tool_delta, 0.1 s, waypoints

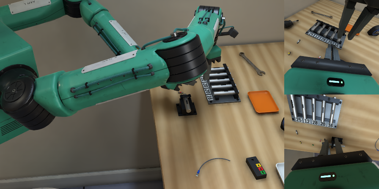R 179 751 1087, -1 100 0, 41 1 -91, 22. L 139 794 1105, 80 51 33, 38 1 -93, 4. Camera 872, -2 61 79, 100 4 0

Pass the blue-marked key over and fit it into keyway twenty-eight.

R465553442500500500500 L535469567478475517496
